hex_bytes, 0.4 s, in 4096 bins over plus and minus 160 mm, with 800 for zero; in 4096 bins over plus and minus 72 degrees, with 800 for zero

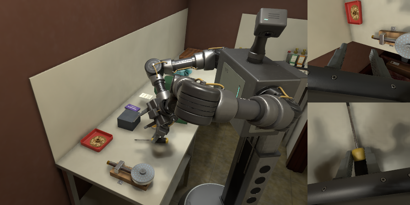R 23 882 987, -42 91 4, 9 0 100, 26. L -28 592 786, -64 71 30, 45 66 -60, 50. Base. Camera 908, 1 53 85, 100 -3 0

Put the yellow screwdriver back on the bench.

7EB801836800800800FFF8008008008008008008C0800800800
